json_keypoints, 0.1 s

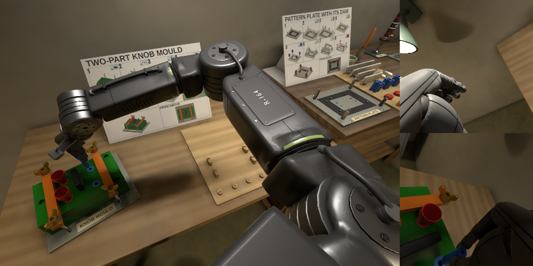R 560 14 127, -1 0 -100, 88 48 -1, 4, tips 14 24 104, 14 44 106, 5 37 55, -9 35 49, -18 34 44. L 476 344 345, 0 0 -100, -100 0 0, 81, tips 13 10 103, 18 -89 104, 3 -90 105, -11 -90 102, -24 -88 86. Base. Head -38 46. Camera 117 -48 537, 55 -43 -72, -62 -78 0
{"right": {"points": [561.4, 14.3, 247.2, 549.4, 8.5, 127.4, 570.4, 20.0, 127.1], "thumb": [13.7, 24.3, 104.5], "index": [14.2, 44.4, 105.8], "middle": [5.4, 37.3, 54.6], "ring": [-8.6, 34.9, 48.9], "little": [-18.3, 34.0, 44.2]}, "left": {"points": [476.5, 344.0, 464.8, 426.0, 343.7, 344.9, 526.6, 343.8, 344.7], "thumb": [12.6, 10.3, 103.3], "index": [17.7, -89.0, 104.3], "middle": [3.4, -89.5, 105.2], "ring": [-10.6, -90.1, 102.1], "little": [-23.7, -87.9, 85.7]}, "base": [0.0, 0.0, 0.000], "head": [-0.669, 0.797]}

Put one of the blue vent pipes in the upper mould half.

{"right": {"points": [565.1, 12.2, 246.5, 554.5, 8.7, 126.6, 572.1, 18.3, 126.4], "thumb": [14.6, 33.6, 102.0], "index": [14.8, 40.2, 103.7], "middle": [5.4, 37.3, 54.5], "ring": [-8.6, 35.0, 48.8], "little": [-18.1, 34.0, 44.1]}, "left": {"points": [476.7, 343.6, 464.8, 426.2, 343.4, 344.9, 526.8, 343.5, 344.7]}, "base": [0.1, 0.0, 0.000]}
